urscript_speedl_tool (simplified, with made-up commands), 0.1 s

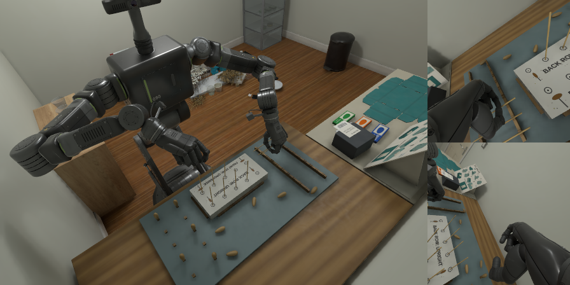R -113 581 464, 24 94 -23, 93 -29 -22, 19, tips 16 23 106, 17 70 107, 6 44 74, -10 40 66, -21 39 59. L 157 819 709, -20 98 6, -57 -17 80, 0, tips 17 -39 106, 19 -52 108, 6 -43 70, -10 -40 62, -21 -39 57. Base. Camera 878, -7 72 69, 100 10 0

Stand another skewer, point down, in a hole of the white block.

right: speedl(in_tool([0.000, 0.000, 0.000, 0.00, 0.00, 0.00]), a=5)
right: rq_move(203)
right: set_thumb([0.000, 0.000, 0.000])
right: set_index([0.000, 0.000, 0.000])
right: set_middle([0.000, 0.000, 0.000])
right: set_ring([0.000, 0.000, 0.000])
right: set_little([0.000, 0.000, 0.000])
left: speedl(in_tool([0.089, 0.026, -0.083, 0.00, 0.69, 0.09]), a=5)
left: rq_move(255)
left: set_thumb([0.000, 0.000, 0.000])
left: set_index([0.000, 0.000, 0.000])
left: set_middle([0.000, -0.001, -0.017])
left: set_ring([0.001, 0.001, -0.016])
left: set_little([0.000, 0.000, 0.000])
set_base([0.000, 0.000, 0.00])
